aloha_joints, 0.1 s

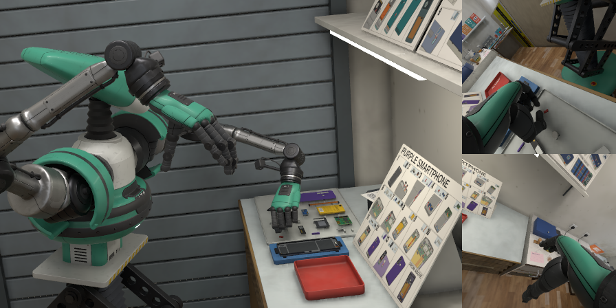R joints 20 118 20 94 -65 83 -167, 415 -413 1301, 0 0 -100, 100 0 0, 96, tips 15 -12 123, 21 106 124, 4 106 125, -13 107 122, -28 104 102. L joints 76 82 -85 99 123 -72 -92, 392 333 872, 1 -1 -100, 15 99 0, 1, tips 18 -35 106, 18 -60 108, 6 -43 72, -9 -40 65, -22 -40 59. Torso joints 255. Base. Camera 797 -1554 1650, -26 93 -27, 96 25 -9
[1.324, 1.425, -1.479, 1.732, 2.150, -1.265, -1.601, 0.01, 0.018, -0.035, 0.106, 0.018, -0.060, 0.108, 0.006, -0.043, 0.072, -0.009, -0.040, 0.065, -0.022, -0.040, 0.059, 0.349, 2.054, 0.357, 1.639, -1.134, 1.456, -2.915, 1.00, 0.015, -0.012, 0.123, 0.021, 0.106, 0.124, 0.004, 0.106, 0.125, -0.013, 0.107, 0.122, -0.028, 0.104, 0.102, 0.255, 0.000, 0.000, 0.000]

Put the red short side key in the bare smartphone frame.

[1.322, 1.435, -1.478, 1.742, 2.149, -1.244, -1.552, 0.07, 0.018, -0.031, 0.106, 0.018, -0.062, 0.108, 0.006, -0.044, 0.073, -0.009, -0.040, 0.065, -0.021, -0.039, 0.059, 0.350, 2.053, 0.357, 1.640, -1.135, 1.456, -2.915, 1.00, 0.015, -0.012, 0.123, 0.021, 0.106, 0.124, 0.004, 0.106, 0.125, -0.013, 0.107, 0.122, -0.028, 0.104, 0.102, 0.255, 0.000, 0.000, 0.000]
